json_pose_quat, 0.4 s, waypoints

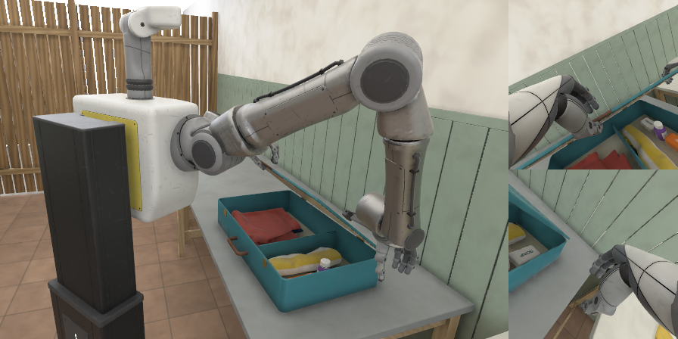R 340 -606 187, 5 -2 -100, 92 -39 5, 58, tips 13 14 134, 25 88 135, 7 88 135, -11 88 131. L 452 -152 364, 19 -47 -86, -65 60 -46, 26, tips 15 -29 135, 25 -72 135, 7 -72 135, -11 -72 132. Base. Camera -488 -707 685, 80 52 -30, 56 -83 5
{"right": {"position": [0.340, -0.606, 0.187], "rotation": [0.022, 0.834, 0.551, 0.016], "gripper": 0.058, "thumb": [0.013, 0.014, 0.134], "index": [0.025, 0.088, 0.135], "middle": [0.007, 0.088, 0.135], "ring": [-0.011, 0.088, 0.131]}, "left": {"position": [0.452, -0.152, 0.364], "rotation": [0.003, 0.366, -0.893, 0.261], "gripper": 0.026, "thumb": [0.015, -0.029, 0.135], "index": [0.025, -0.072, 0.135], "middle": [0.007, -0.072, 0.135], "ring": [-0.011, -0.072, 0.132]}, "base": [0.000, 0.000, 0.000]}

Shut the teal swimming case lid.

{"right": {"position": [0.340, -0.607, 0.187], "thumb": [0.012, 0.014, 0.134], "middle": [0.007, 0.087, 0.136]}, "left": {"position": [0.424, -0.134, 0.318], "rotation": [0.006, 0.301, -0.888, 0.347], "gripper": 0.025, "thumb": [0.015, -0.031, 0.134], "index": [0.025, -0.072, 0.136]}}
